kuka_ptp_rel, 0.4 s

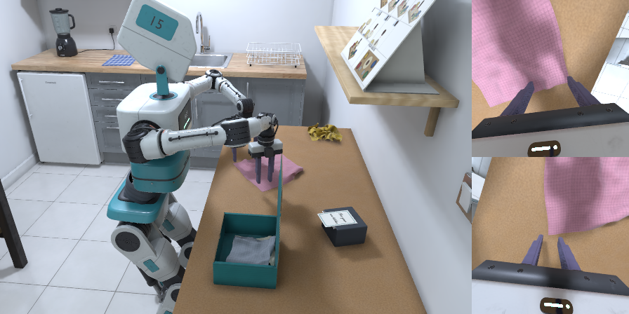R joints 101 1 -107 80 104 -76 -37, 446 49 863, 0 0 -100, 92 39 0, 39. L joints 89 71 -99 128 84 -82 -11, 350 289 832, 0 0 -100, -93 -37 0, 89. Torso joints 312. Base. Camera 456 -1297 1673, -8 88 -47, 100 10 0

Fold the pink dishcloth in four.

L: PTP_REL {A1 0.80, A2 0.56, A3 0.75, A4 2.00, A5 0.82, A6 -1.45, A7 1.70}
L: GRIP(68.6)
